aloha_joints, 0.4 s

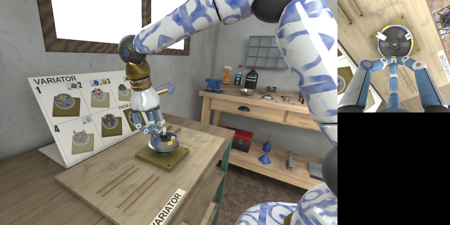R joints 12 27 20 90 -23 72 -105, 527 -43 116, -8 -24 -97, -51 85 -17, 4, tips 0 -13 146, 11 7 147, -3 2 142. Torso joints 482. Base. Camera 218 374 356, 49 -81 -32, -85 -53 5
[0.215, 0.478, 0.344, 1.566, -0.409, 1.261, -1.838, 0.03, 0.000, -0.013, 0.146, 0.011, 0.007, 0.147, -0.003, 0.002, 0.142, 0.482, 0.000, 0.000, 0.000]

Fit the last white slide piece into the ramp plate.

[0.230, 0.507, 0.352, 1.531, -0.381, 1.297, -1.880, 0.00, 0.000, -0.007, 0.143, 0.004, -0.002, 0.142, -0.003, 0.002, 0.141, 0.482, 0.000, 0.000, 0.000]
